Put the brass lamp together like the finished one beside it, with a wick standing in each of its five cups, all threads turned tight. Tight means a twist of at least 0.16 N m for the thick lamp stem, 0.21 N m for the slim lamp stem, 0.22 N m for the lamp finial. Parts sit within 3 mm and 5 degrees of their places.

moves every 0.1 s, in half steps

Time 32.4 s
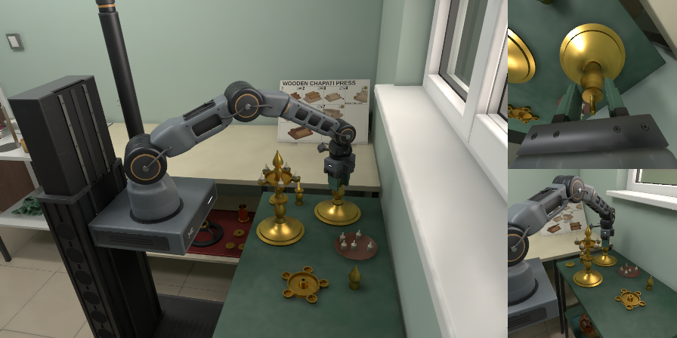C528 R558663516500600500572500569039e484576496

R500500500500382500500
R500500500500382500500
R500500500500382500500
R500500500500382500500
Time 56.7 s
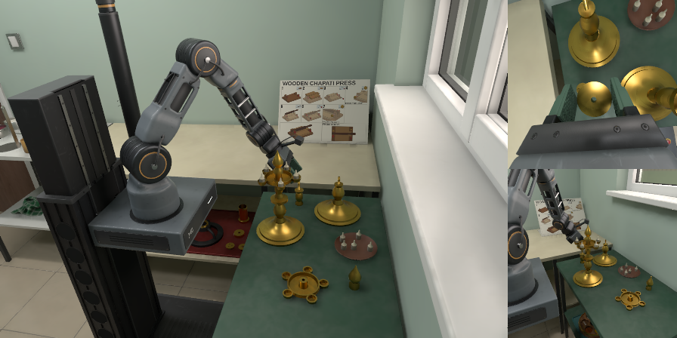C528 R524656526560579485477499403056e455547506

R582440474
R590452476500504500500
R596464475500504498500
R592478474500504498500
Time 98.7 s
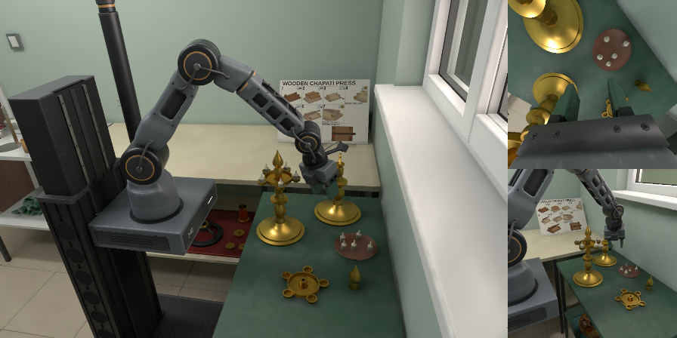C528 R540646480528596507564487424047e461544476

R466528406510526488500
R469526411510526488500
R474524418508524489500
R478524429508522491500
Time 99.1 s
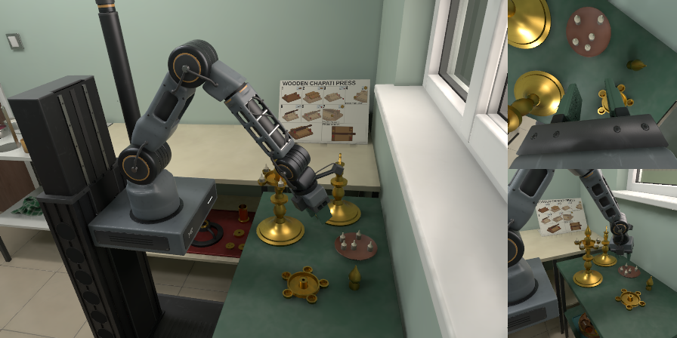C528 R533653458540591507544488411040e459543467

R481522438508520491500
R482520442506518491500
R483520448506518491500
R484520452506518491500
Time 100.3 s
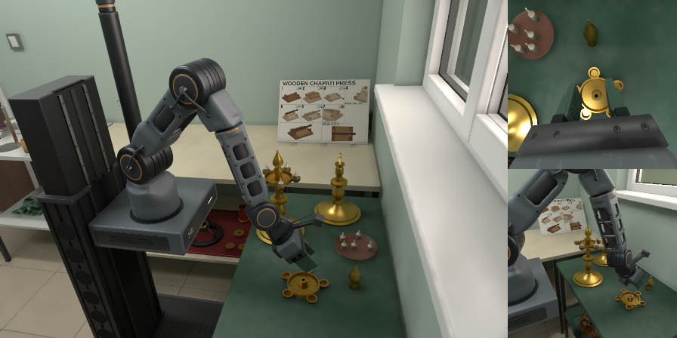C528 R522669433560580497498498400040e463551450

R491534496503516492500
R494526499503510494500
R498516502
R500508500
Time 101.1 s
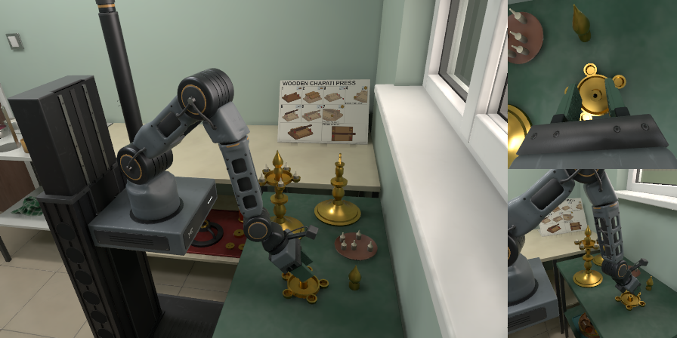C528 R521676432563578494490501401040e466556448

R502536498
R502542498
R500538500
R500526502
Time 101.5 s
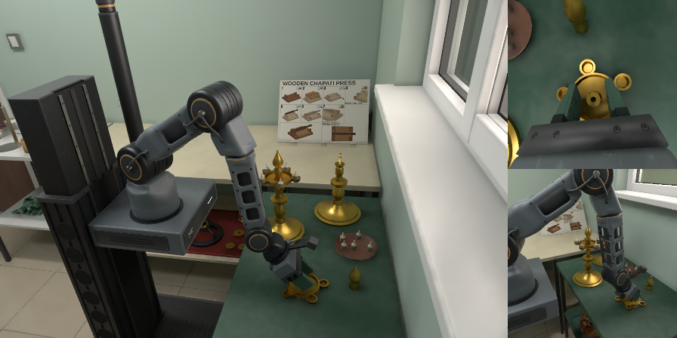C528 R521685433562578494490501400040e471563446

R500512500
hold
hold
R500500500500500500460
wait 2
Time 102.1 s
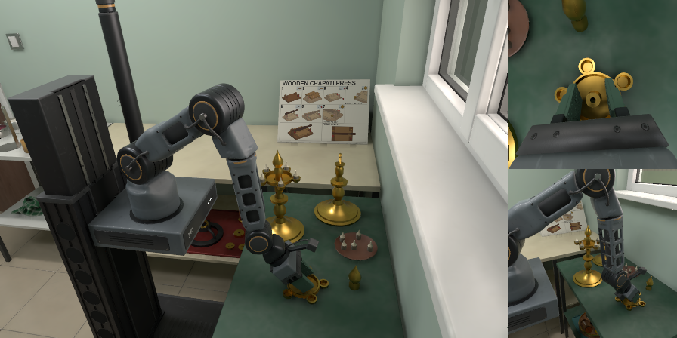C528 R521686432562578494490501400040e472564445

hold
hold
hold
hold
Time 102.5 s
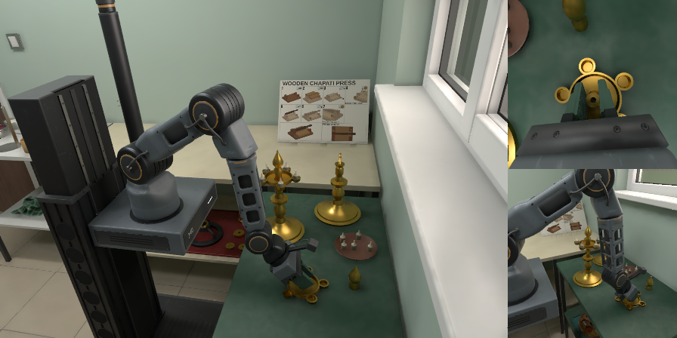C528 R521686432562578494490501400021e472564445

hold
R502496500500498500500
R504478509499492504500
R511456520499482504500
R520440544499474504500
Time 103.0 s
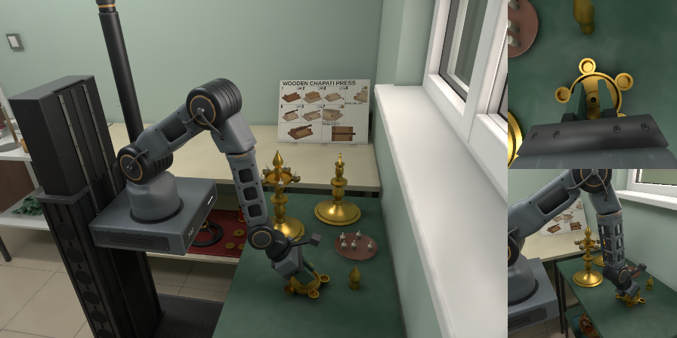C528 R522683434561579497495500400020e470560447

R531432565499468506500
R537428576499468506500
R539430576500470502500
R541430577502472500500
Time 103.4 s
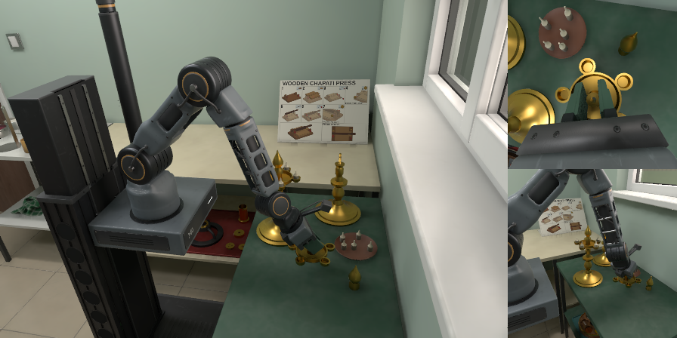C528 R528668448557581510517500401020e465550458

R541428577502474500500
R539428576502476500500
R539428574502478500500
R537428574500478500500
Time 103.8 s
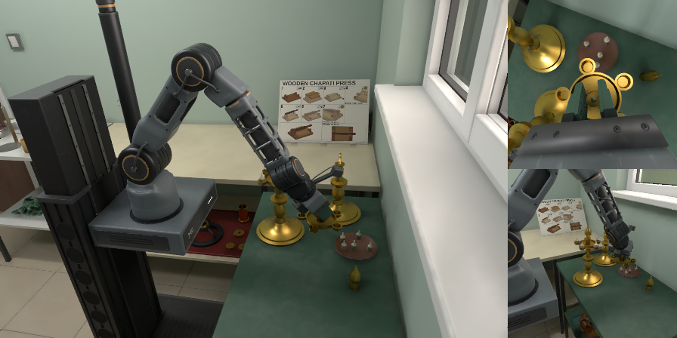C528 R537653464554581521536501407020e460544467

R537426574500478498500
R537426574502478498500
R537428576502478498500
R537432578500478498500
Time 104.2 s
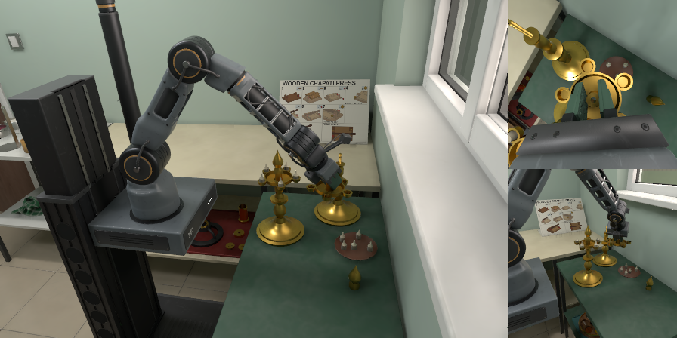C528 R546638481550581531551501414020e457541473

R536434582500478498500
R537442586502476498500
R537452590502474498500
R532468591502474498500
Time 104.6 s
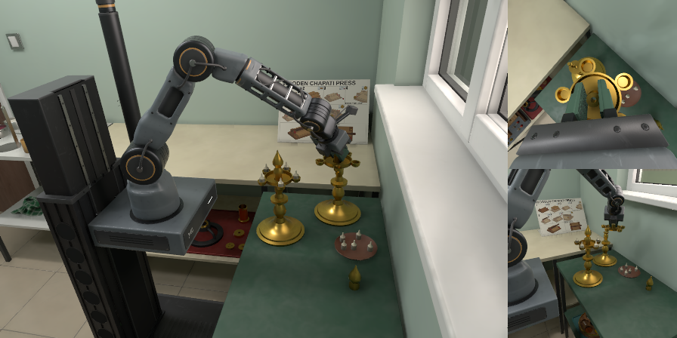C528 R555624502544580541567501426020e459542479

R525482588503472496500
R518496570503476496500
R511506549503480496500
R506510525503488496500
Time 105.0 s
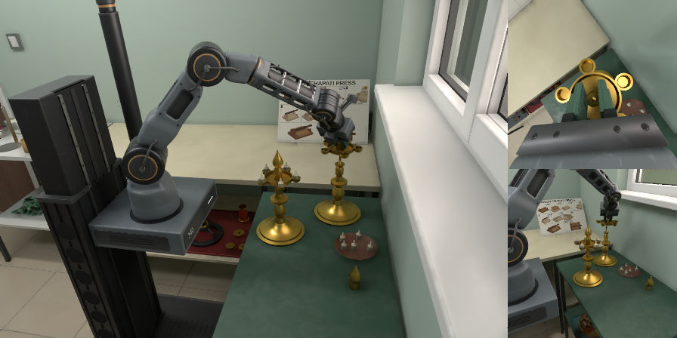C528 R560623517537579549579501439020e465547483

R503510509502494498500
R500508500
hold
R498500500
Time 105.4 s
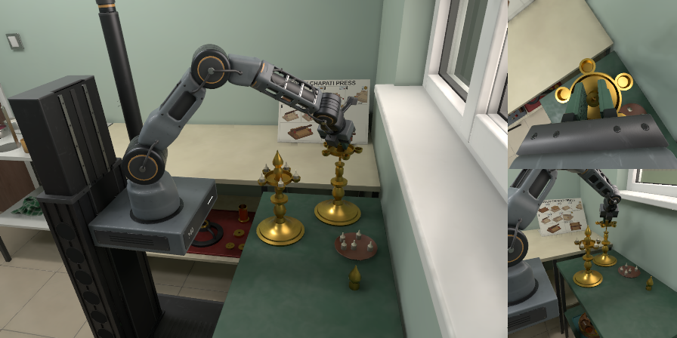C528 R560625519536578551581501441020e466548484

hold
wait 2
R498500498
R500504498
R500508498
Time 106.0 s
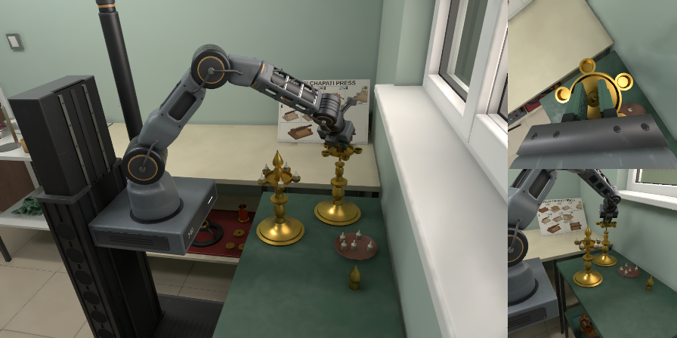C528 R560626519536578551581501441020e466548484

R500508500
R498508500
R498508500
R500508500
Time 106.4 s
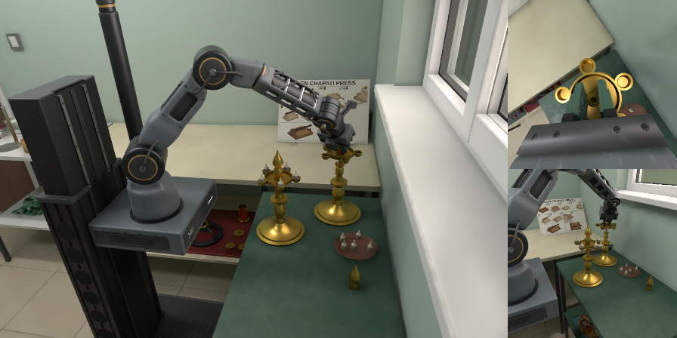C528 R560628519536578551581501441020e467549484

R500508500
R498506498
R498508498
R500508500
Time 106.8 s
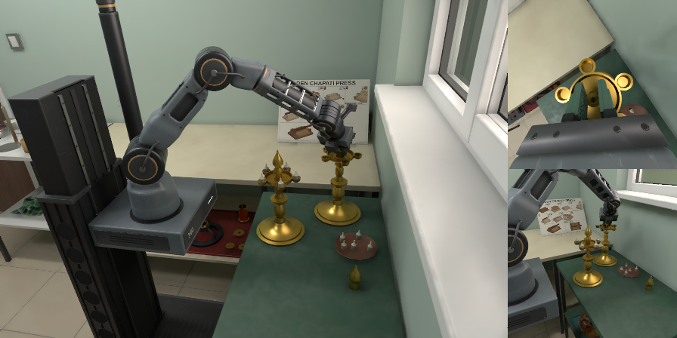C528 R560630519536578551581501441020e468550484

R500508500
R498508500
R498508498
R500508498
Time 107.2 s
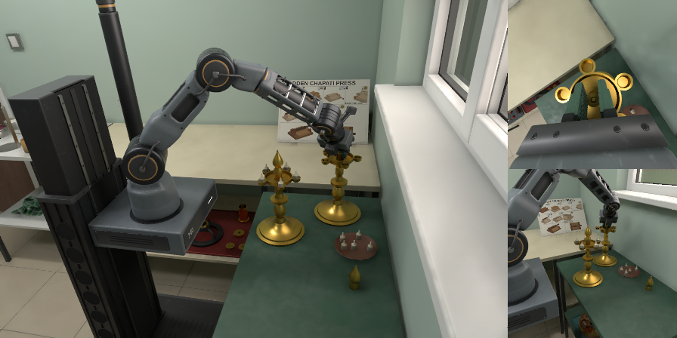C528 R560632519536578551581501441020e469551484

R500508500
R498508500
R498508500
R498508498
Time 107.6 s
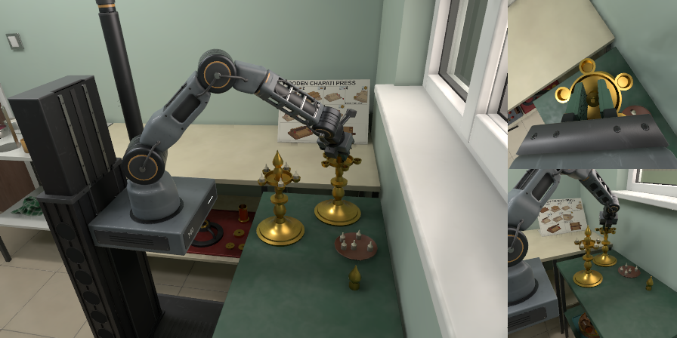C528 R560635519536578551581500441020e470552484

R500508498
R500506500
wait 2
R500498500
hold
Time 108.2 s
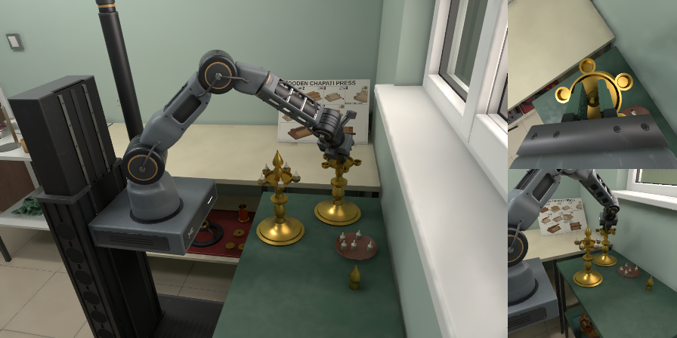C528 R560636519536578551581500441020e470552484

hold
hold
R500500500500500500518
hold
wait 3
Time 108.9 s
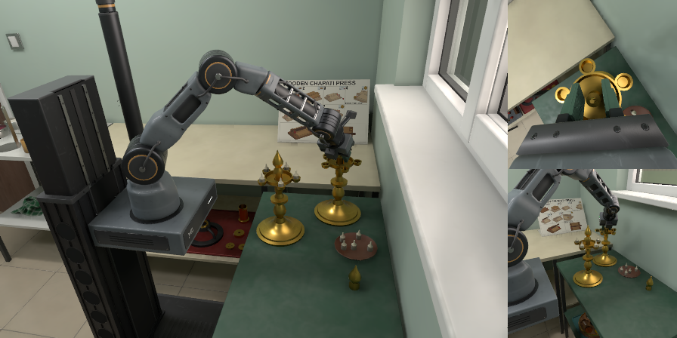C528 R560636519536578551581500441035e470552484

hold
hold
hold
R497494495500502500500
R489480484500506500500
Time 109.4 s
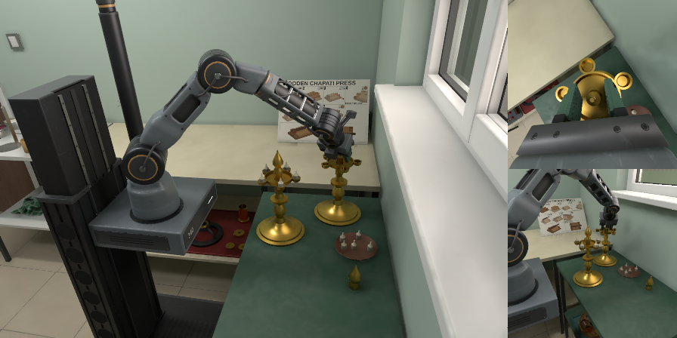C528 R560635518537578551581501441038e470552484

R482472464500510500488
R480474433500514498500
R486488410500514498500
R499508402500512500500
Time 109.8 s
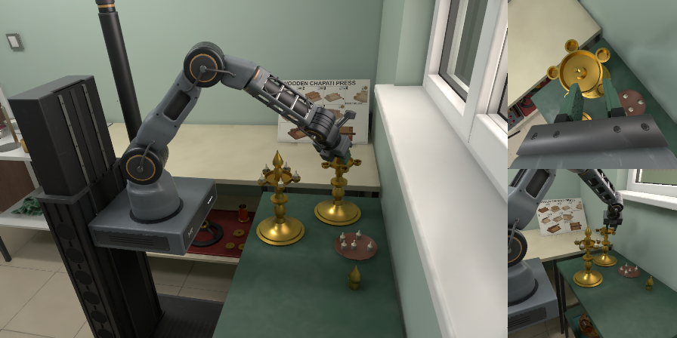C528 R556631502542577547574500433030e464546479

R514530409500512500500
R525548419500512500500
R529566432500510500500
R532580449500508498500
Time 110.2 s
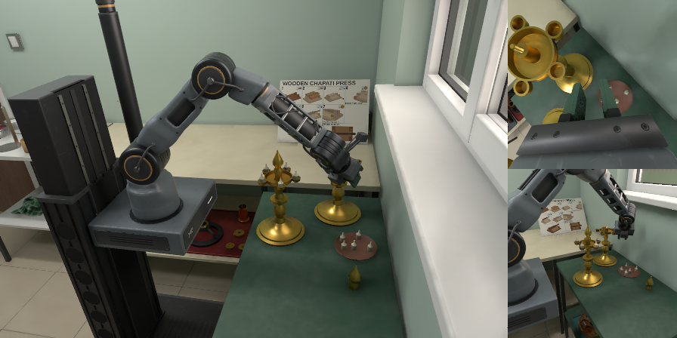C528 R561643486546577544569500427026e470551472

R531588465500508498500
R528592479500508498500
R527592487500506498500
R523582494502504500500
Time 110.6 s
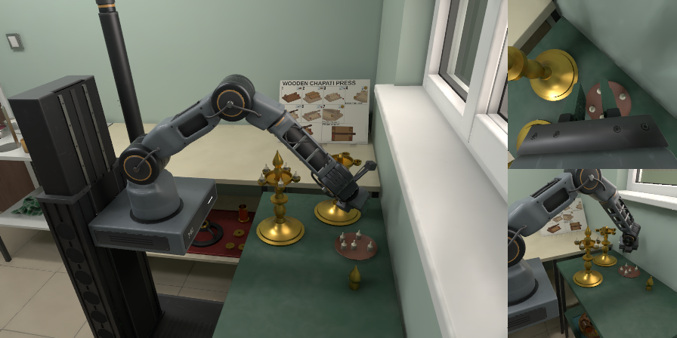C528 R567661481549577542565500424026e480565468

R517566497500504500500
R510546500500504498500
R504528501
R502516500
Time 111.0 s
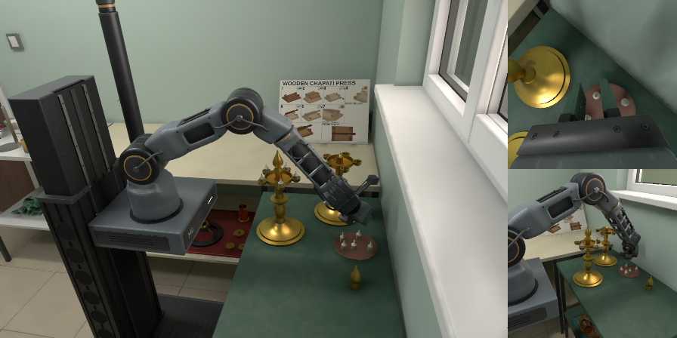C528 R569672481550576542564501423026e485574468

R500508500
hold
R500500500
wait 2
R500520500
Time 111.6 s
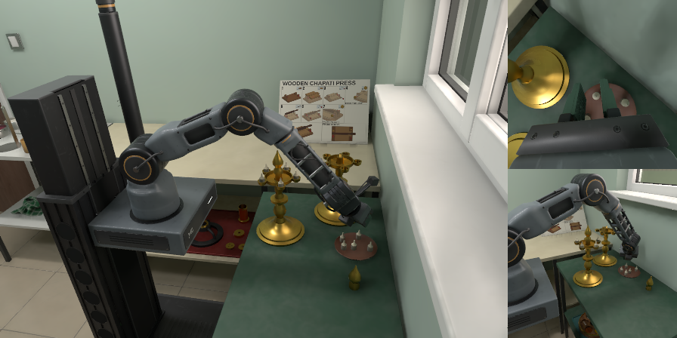C528 R569673481550576542564500423026e485574468

R500538500
R500544500
R500540500
R500526500
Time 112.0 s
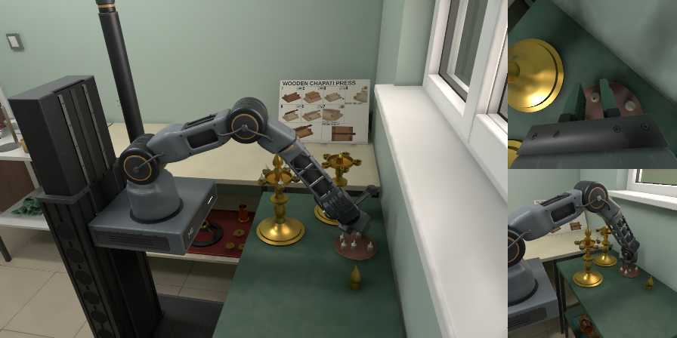C528 R569681481550576542564500423026e488581468

R500512500
hold
hold
R500500500500500502485
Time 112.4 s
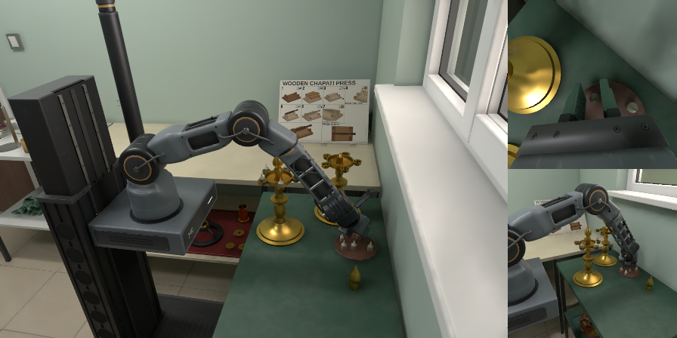C528 R569683481550576542564500423026e488582468

hold
hold
hold
hold
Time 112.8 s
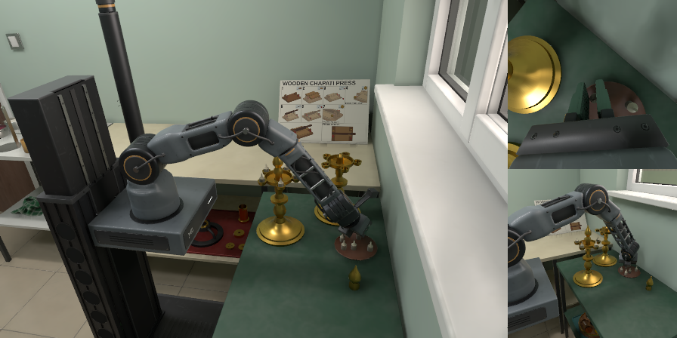C528 R569683481549577541564501423014e488582468

hold
R500496500500500500496
R496476499
R487452502500498500500
R475428504
